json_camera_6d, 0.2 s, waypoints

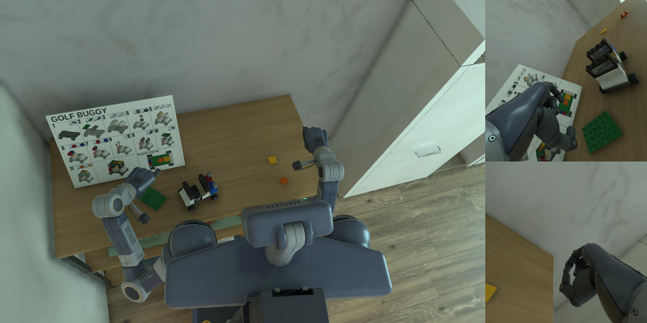R 240 -86 1340, -10 -4 99, -10 -99 -5, 0, tips 18 40 106, 20 51 107, 7 44 67, -10 42 60, -22 40 55. L -330 81 1238, -10 16 98, -59 79 -19, 34, tips 15 -13 110, 15 -81 111, 6 -43 74, -10 -40 66, -22 -39 60. Base. Camera 1268, 9 -47 -88
{"right": {"position": [0.240, -0.086, 1.340], "rotation": [-0.990, 0.101, -0.099, -0.097, -0.994, -0.047], "gripper": 0.000, "thumb": [0.018, 0.040, 0.106], "index": [0.020, 0.051, 0.107], "middle": [0.007, 0.044, 0.067], "ring": [-0.010, 0.042, 0.060], "little": [-0.022, 0.040, 0.055]}, "left": {"position": [-0.330, 0.081, 1.238], "rotation": [0.802, 0.598, -0.017, -0.590, 0.786, -0.185], "gripper": 0.034, "thumb": [0.015, -0.013, 0.110], "index": [0.015, -0.081, 0.111], "middle": [0.006, -0.043, 0.074], "ring": [-0.010, -0.040, 0.066], "little": [-0.022, -0.039, 0.060]}, "base": [0.000, 0.000, 0.000]}

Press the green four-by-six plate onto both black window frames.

{"right": {"position": [0.240, -0.087, 1.340], "rotation": [-0.990, 0.101, -0.099, -0.097, -0.994, -0.048], "gripper": 0.000, "thumb": [0.018, 0.041, 0.105], "index": [0.020, 0.050, 0.107], "middle": [0.007, 0.044, 0.067], "ring": [-0.010, 0.042, 0.060], "little": [-0.021, 0.040, 0.054]}, "left": {"position": [-0.342, 0.105, 1.283], "rotation": [0.827, 0.547, -0.126, -0.554, 0.758, -0.344], "gripper": 0.035, "thumb": [0.015, -0.013, 0.110], "index": [0.015, -0.081, 0.111], "middle": [0.006, -0.043, 0.074], "ring": [-0.010, -0.040, 0.066], "little": [-0.021, -0.039, 0.059]}, "base": [0.000, 0.000, 0.000]}
